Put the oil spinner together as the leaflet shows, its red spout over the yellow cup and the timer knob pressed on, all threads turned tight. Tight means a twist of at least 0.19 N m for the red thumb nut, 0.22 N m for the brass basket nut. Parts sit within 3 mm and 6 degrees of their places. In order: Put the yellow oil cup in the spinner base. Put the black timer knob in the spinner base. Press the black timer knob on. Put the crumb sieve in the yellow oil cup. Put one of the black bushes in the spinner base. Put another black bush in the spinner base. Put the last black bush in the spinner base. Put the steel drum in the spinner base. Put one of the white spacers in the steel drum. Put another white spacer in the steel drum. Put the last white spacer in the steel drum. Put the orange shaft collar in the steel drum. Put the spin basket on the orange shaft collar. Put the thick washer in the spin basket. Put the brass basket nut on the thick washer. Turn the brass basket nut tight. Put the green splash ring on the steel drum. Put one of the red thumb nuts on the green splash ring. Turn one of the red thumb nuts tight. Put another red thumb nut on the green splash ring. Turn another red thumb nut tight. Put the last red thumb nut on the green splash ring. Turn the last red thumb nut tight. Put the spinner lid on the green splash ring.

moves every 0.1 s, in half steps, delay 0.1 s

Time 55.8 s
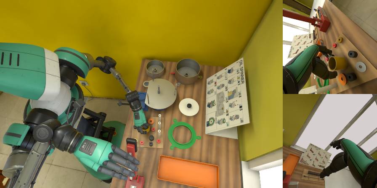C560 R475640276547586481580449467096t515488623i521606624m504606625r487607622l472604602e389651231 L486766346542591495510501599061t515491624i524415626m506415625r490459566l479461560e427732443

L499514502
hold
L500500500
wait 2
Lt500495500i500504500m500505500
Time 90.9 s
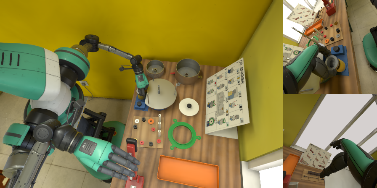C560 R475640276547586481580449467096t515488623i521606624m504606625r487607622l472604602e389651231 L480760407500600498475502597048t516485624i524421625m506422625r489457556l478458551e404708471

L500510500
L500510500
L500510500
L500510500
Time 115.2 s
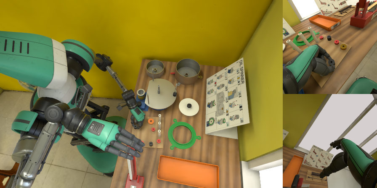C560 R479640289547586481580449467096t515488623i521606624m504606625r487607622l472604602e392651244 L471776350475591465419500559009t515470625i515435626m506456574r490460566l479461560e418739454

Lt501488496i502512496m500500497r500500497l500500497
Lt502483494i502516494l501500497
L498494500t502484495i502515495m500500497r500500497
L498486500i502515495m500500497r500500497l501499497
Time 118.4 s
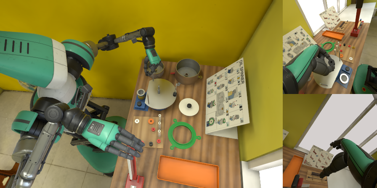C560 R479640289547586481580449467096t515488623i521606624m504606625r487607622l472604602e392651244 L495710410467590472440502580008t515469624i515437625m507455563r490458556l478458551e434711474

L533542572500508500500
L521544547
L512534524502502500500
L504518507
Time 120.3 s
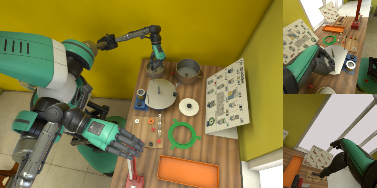C560 R479640289547586481580449467096t515488623i521606624m504606625r487607622l472604602e392651244 L503722426465590475444502583008t515469624i515437625m507455563r490458556l478458551e432712475

L500510500
L500510500
L500510500
L500510500
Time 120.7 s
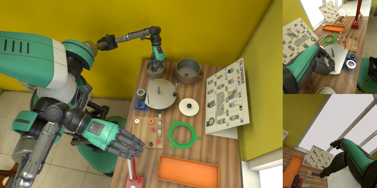C560 R479640289547586481580449467096t515488623i521606624m504606625r487607622l472604602e392651244 L503725426465590475444502583008t515469624i515437625m507455563r490458556l478458551e432713475

L500510500
L498508500
hold
hold
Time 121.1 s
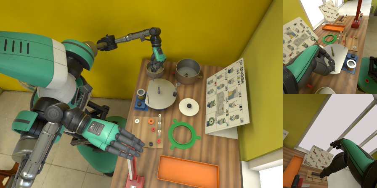C560 R479640289547586481580449467096t515488623i521606624m504606625r487607622l472604602e392651244 L503727426465590475444502583008t515469624i515437625m507455563r490458556l478458551e431713474

hold
L500512500
L500526500
L500544500
L500556500
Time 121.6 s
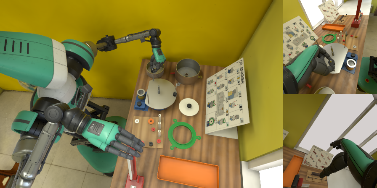C560 R479640289547586481580449467096t515488623i521606624m504606625r487607622l472604602e392651244 L503729426465590475444502583008t515469624i515437625m507455563r490458556l478458551e431714474

L500564500
L500564500
L500564500
L500562500
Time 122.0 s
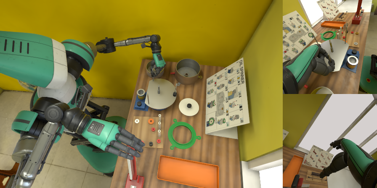C560 R479640289547586481580449467096t515488623i521606624m504606625r487607622l472604602e392651244 L503741426465590474444502583008t515469624i515437625m507455563r490458556l478458551e428718473

L500558500
L500552500
L500536500
L500520500
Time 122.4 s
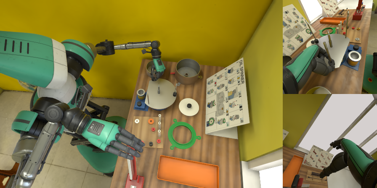C560 R479640289547586481580449467096t515488623i521606624m504606625r487607622l472604602e392651244 L503753426465590474444502583008t515469624i515437625m507455563r490458556l478458551e426721471

L500506500
hold
hold
Lt501492498i501508498
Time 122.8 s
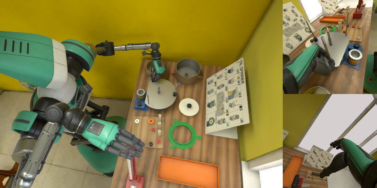C560 R479640289547586481580449467096t515488623i521606624m504606625r487607622l472604602e392651244 L503756426465590474444502583008t516469624i515437625m507455563r490458556l478458551e426722470

Lt499500500i500501500
L500498500t500501500i500499500
Lt500502500i500498500
L500492500t500502500i500498500
L500482500t500502500i500498500
L500456500t500505500i500496500m500501504r500501504l500502503
L500432500t500505500m500501506
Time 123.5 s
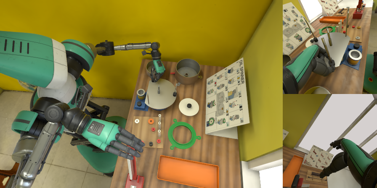C560 R479640289547586481580449467096t515488623i521606624m504606625r487607622l472604602e392651244 L503754426465590475444502583013t515472624i515434625m507455563r490458556l478458551e426722471

L500412500i500497500m500500506r500503504l501502506
L500402500t500502500m500500506r500501505l501500504
L500398500m500500502l501500502
L498402500m500500502r500499503l500500502
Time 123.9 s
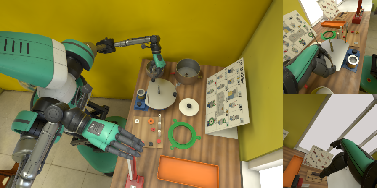C560 R479640289547586481580449467096t515488623i521606624m504606625r487607622l472604602e392651244 L503738426465590475444502583019t515476624i515430625m507456570r490461562l478460556e429717473

L498418500m499500502r500500502
L500440500m499500503r500500502l500500502
L500468500m500500502
hold
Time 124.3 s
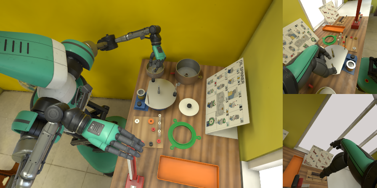C560 R479640289547586481580449467096t515488623i521606624m504606625r487607622l472604602e392651244 L503721426465590475444502583019t515477624i515429625m506456573r490460565l478460558e433712475

Lm500500501l500501501
hold
hold
L503496486500498500500l501500500
L510492469500492500500
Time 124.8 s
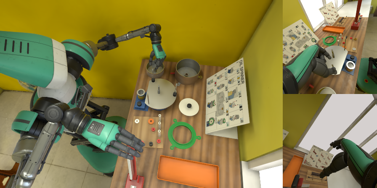C560 R479640289547586481580449467096t515488623i521606624m504606625r487607622l472604602e392651244 L503720426465590475444502583019t515477624i515429625m506456574r490460566l478461560e433711475

L517492442500486500500
L518496420500480498500
L517504403500476498500
L512510396500474500500
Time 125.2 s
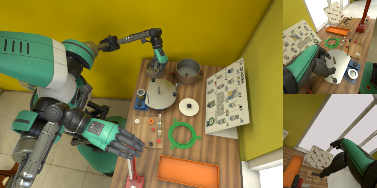C560 R479640289547586481580449467096t515488623i521606624m504606625r487607622l472604602e392651244 L506719414468590472436501577019t515477624i515429625m506456574r490460566l479461560e436713472

L509514393498472500500
L505518392498472500500
L501522393499474498500
L497524392500474498500
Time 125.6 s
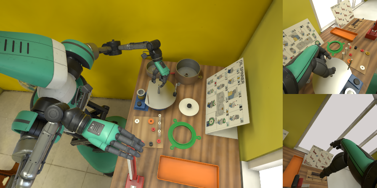C560 R479640289547586480580449467096t515488623i521606624m504606625r487607622l472604602e392651244 L509722392473590466423500564019t515477624i515429625m506456574r490460566l479461560e440717466

L492528393500472498500
L490530394498472500500
L486534395498472500500
L483538397500474498500
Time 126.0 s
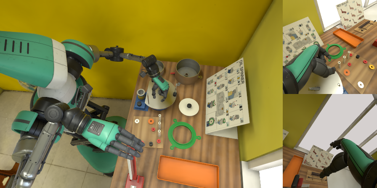C560 R479640289547586481580449467096t515488623i521606624m504606625r487607622l472604602e392651244 L508728370479590462412500548019t515477624i515429625m506456574r490460566l479461560e443722457

L478540399500474498500
L478544401500474498500
L475548405498472500500
L472552406500472500500
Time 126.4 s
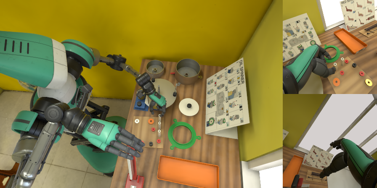C560 R479640289547586480580449467096t515488623i521606624m504606625r487607622l472604602e392651244 L505736350487590459405500532019t515477624i515429625m506456574r490460566l479461560e445729445

L469558412500474500500
L467564417500474498500
L467572426500474498500
L467578434500474498500
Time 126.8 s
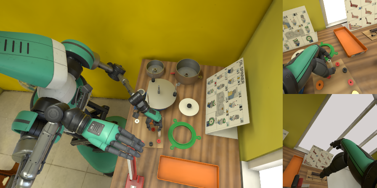C560 R479640289547586481580449467096t515488623i521606624m504606625r487607622l472604602e392651244 L499748332494590457401500514019t515477624i515429625m506456574r490460566l479461560e442736430

L472584449500474500500
L476584463500478500500
L485566480500484500500
L492544490500490498500
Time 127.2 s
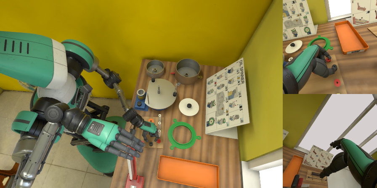C560 R479640288547586481580449467096t515488623i521606624m504606625r487607622l472604602e392651244 L495765322501590457400500497019t515477624i515429625m506456574r490460566l479461560e435741419

L497522497
hold
hold
L500508502
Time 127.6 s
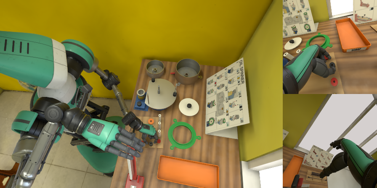C560 R479640289547586481580449467096t515488623i521606624m504606625r487607622l472604602e392651244 L494769321503590458400501494019t515477624i515429625m506456574r490460566l479461560e432743418

L500516502
L500524502500498502500
L500526502
L500526502
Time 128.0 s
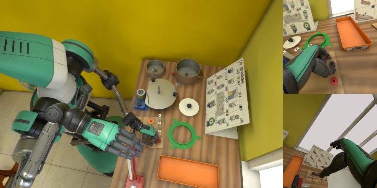C560 R479640289547586481580449467096t515488623i521606624m504606625r487607622l472604602e392651244 L494773321503590457400500493019t515477624i515429625m506456574r490460566l479461560e431743418

L500520500
L500512500
L500504500498500500500
hold
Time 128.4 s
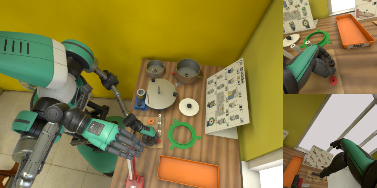C560 R479640289547586481580449467096t515488623i521606624m504606625r487607622l472604602e392651244 L494776321503590457400500493019t515477624i515429625m506456574r490460566l479461560e430744418

hold
hold
Lt500496500i500504500
hold
Lt500496500i500504500
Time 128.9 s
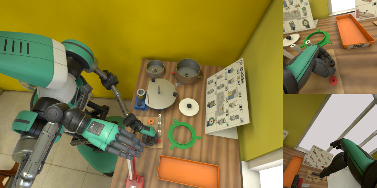C560 R479640289547586481580449467096t515488623i521606624m504606625r487607622l472604602e392651244 L494776321503590457400500493017t515475624i515431625m506456574r490460566l479461560e430744418

Lt500496500i500504500
Li500504500
Lt500496500i500504500
Lt500496500i500505500
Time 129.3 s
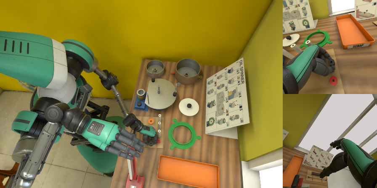C560 R479640289547586481580449467096t515488623i521606624m504606625r487607622l472604602e392651244 L494776321503590457400500493010t515471624i515435625m506456574r490460566l479461560e430744418

Lt500497499i500504499
Lt500491497i501510497m500500497r500499498l500500498
Lt501484495i502515495r500500497
L500494500t502484495i503515495m500500497r500500497l501500497e508496502
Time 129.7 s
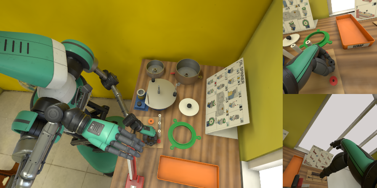C560 R479640289547586481580449467096t515488623i521606624m504606625r487607622l472604602e392651244 L494776321503590457400500493008t515470624i515437625m506456573r490460565l479461559e430744418

L500484500t502483495i503516495m500500497r500500497
L500476500m500500497r500500497l501499497
L498474500m500500497r500500497
L500480500m500500497r500500497l500500498
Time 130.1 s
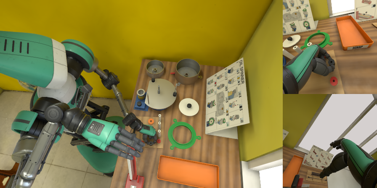C560 R479640289547586481580449467096t515488623i521606624m504606625r487607622l472604602e392651244 L494773321503590457400500493007t515469624i516437625m506456569r490460561l479460555e431743418

L500488500m500500497r500499497l500500498
hold
Lt503484495m500500497r500499498l500499498
hold
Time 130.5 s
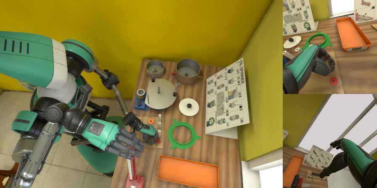C560 R479640289547586481580449467096t515488623i521606624m504606625r487607622l472604602e392651244 L494771321503590457400500493007t515469624i516437625m506456566r490459558l479460553e432743418

L500498500
L499486504m500499499r499499499l500499499
L499466510e513494507
L500438523e524488521
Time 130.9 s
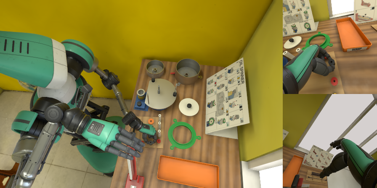C560 R479640288547586481580449467096t515488623i521606624m504606625r487607622l472604602e392651244 L494769322503590457400500493008t515469624i516437625m506455563r490458557l478459551e432743418

L501418537r500498499e528486528
L501406552e523486533
L500408564
L502410575
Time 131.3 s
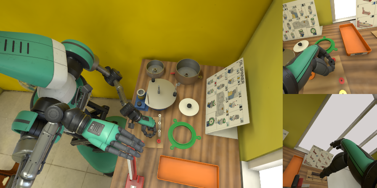C560 R479640289547586481580449467096t515488623i521606624m504606625r487607622l472604602e392651244 L494753330503590457400500493008t515469624i516437625m506455563r490457556l478458551e436741424

L500416582
L500420587e517480556
L499424591e520472565
L501428593e516470566
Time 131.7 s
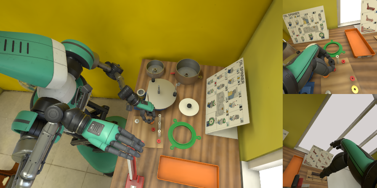C560 R479640289547586481580449467096t515488623i521606624m504606625r487607622l472604602e392651244 L493737347503590456400500493008t515469624i516437625m506455563r490457556l478458551e438738434

L500432597502502500500
L499436599
L499442601
L500458595
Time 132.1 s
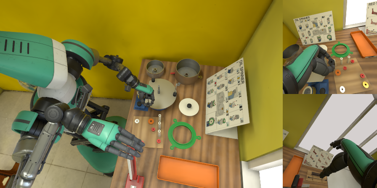C560 R479640289547586481580449467096t515488623i521606624m504606625r487607622l472604602e392651244 L493723366503590457400501494008t515469624i516437625m506455563r490457556l478458551e439733447

L501474585
L501492560
L501504535502500500500
L500506515
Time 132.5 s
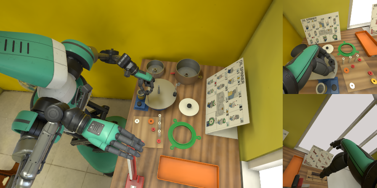C560 R479640289547586481580449467096t515488623i521606624m504606625r487607622l472604602e392651244 L493719381503590457400500494008t515469624i516437625m506455563r490457556l478458551e433729458

hold
hold
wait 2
L500502500
L500506500t504484495
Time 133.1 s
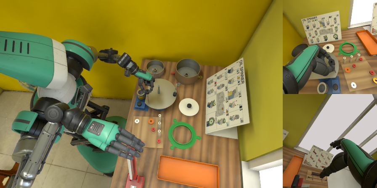C560 R479640289547586481580449467096t515488623i521606624m504606625r487607622l472604602e392651244 L493720382503590458400500494008t515469624i516437625m506455563r490457556l478458551e431729460

L500508500
L500510500
L500510500
L500510500
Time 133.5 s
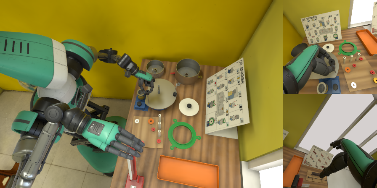C560 R479640289547586481580449467096t515488623i521606624m504606625r487607622l472604602e392651244 L493722382503590457400500494008t517469624i516437625m506455563r490457556l478458551e430730460

L500510500
L498510500
L498510500
L500510500t501484495
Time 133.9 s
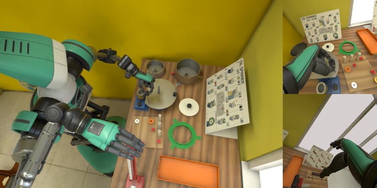C560 R479640289547586481580449467096t515488623i521606624m504606625r487607622l472604602e392651244 L493724382503590458400500494008t517469624i516437625m506455563r490457556l478458551e429730461

L500510500
L500510500
L500510500
L500508500
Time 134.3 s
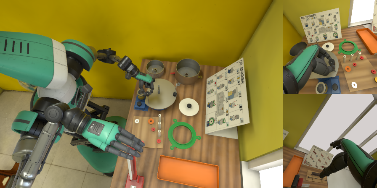C560 R479640289547586481580449467096t515488623i521606624m504606625r487607622l472604602e392651244 L493726382503590457400500494008t517469624i516437625m506455563r490457556l478458551e427730461

L498506500
hold
hold
L500500500
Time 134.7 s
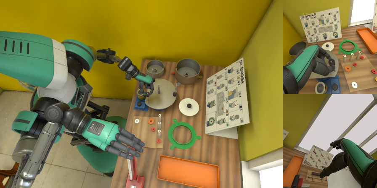C560 R479640289547586481580449467096t515488623i521606624m504606625r487607622l472604602e392651244 L493727382503590457400500494008t516469624i516437625m506455563r490457556l478458551e426731461

hold
L500502500
L500512500
L500526500
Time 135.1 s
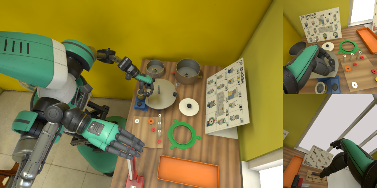C560 R479640289547586481580449467096t515488623i521606624m504606625r487607622l472604602e392651244 L493727382503590457400500494008t516469624i516437625m506455563r490457556l478458551e426731461

L500544500
L500556500
L500562500
L500564500
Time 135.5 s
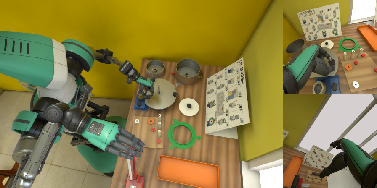C560 R479640289547586481580449467096t515488623i521606624m504606625r487607622l472604602e392651244 L493737382503590457400500494008t516469624i516437625m506455563r490457556l478458551e421732463

L500564500
L498562500
L498558500
L500552500
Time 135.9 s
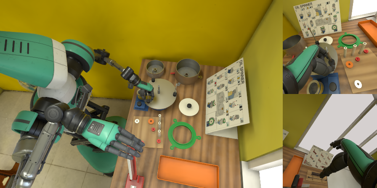C560 R479640289547586481580449467096t515488623i521606624m504606625r487607622l472604602e392651244 L493750382503590457400500494008t516469624i516437625m506455563r490457556l478458551e414733463

L500536500
L500520500
hold
L500502500
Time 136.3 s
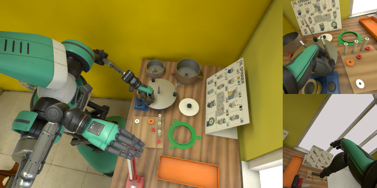C560 R479640289547586481580449467096t515488623i521606624m504606625r487607622l472604602e392651244 L493756382503590457400500494008t516469624i516437625m506455563r490457556l478458551e411734463

hold
hold
L500498500t501492498i501509497
Lt501500500i500501500
Lt500501500i500499500
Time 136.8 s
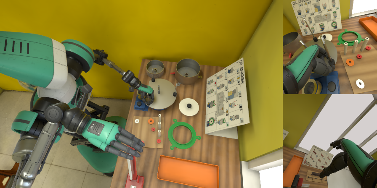C560 R479640289547586481580449467096t515488623i521606624m504606625r487607622l472604602e392651244 L493756382503590457400500494008t516469624i516437625m506455563r490457556l478458551e411734463

L500498500t500501500i500498500
L500492500t500502500i500498500
L500480500t500502500i500498500
L500456500t500506500i500495500m500501504r500502504l500500502e520492503
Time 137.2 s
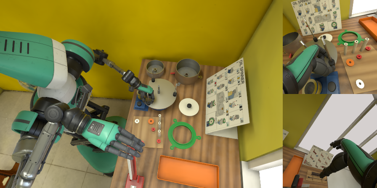C560 R479640289547586481580449467096t515488623i521606624m504606625r487607622l472604602e392651244 L493755382503590457400500494012t516472624i516434626m506455563r490457556l478458551e411734463

L500432500t499505500m500502507r500501503l500501503e532490502
L500412500i499497500m500502507r500502507l501502506e542488498
L500402500m500500506r500501504e550490492
L500398500m500499504r500500504l500500503e559488486
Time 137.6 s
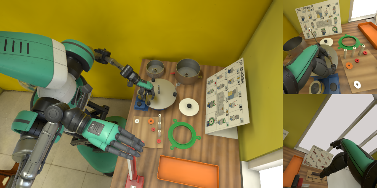C560 R479640289547586481580449467096t515488623i521606624m504606625r487607622l472604602e392651244 L493741382503590457400500494018t515477624i515429626m506457570r490459561l479460556e416733464

L500402500m500500502r500500502l500500502
L500418500m500500502r500500502
L500440500
L500468500r500501501l500500501
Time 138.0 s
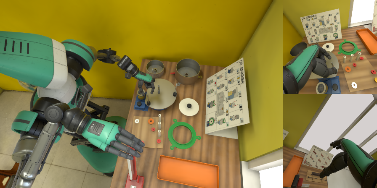C560 R479640289547586481580449467096t515488623i521606624m504606625r487607622l472604602e392651244 L493723382503590458400500494019t515477624i515429626m506457574r490459564l479460558e428730461

L498488500r500501501
hold
L500500500r500500501
hold
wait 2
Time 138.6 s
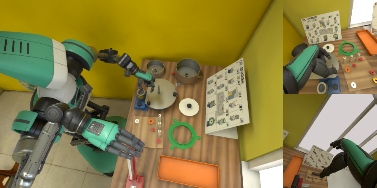C560 R479640289547586481580449467096t515488623i521606624m504606625r487607622l472604602e392651244 L493720382503590458400500494019t515477624i515429626m506457574r490460566l478460559e431729460

Lt500504501i500495501m499500504
Lt499514502i500483502m499496521
Lt500526501i503474500m498475542
Lt500529498i506475498m498451543
Lt500521497i506482497m501443527
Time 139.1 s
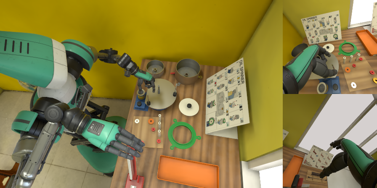C560 R479640289547586481580449467096t515488623i521606624m504606625r487607622l472604602e392651244 L493720382503590458400500494044t515491626i516412628m505452599r490460566l478460559e431729460

Li506491498m502464508
Lt500504499m502482500
hold
L502498500t500498501i500503501m500504500
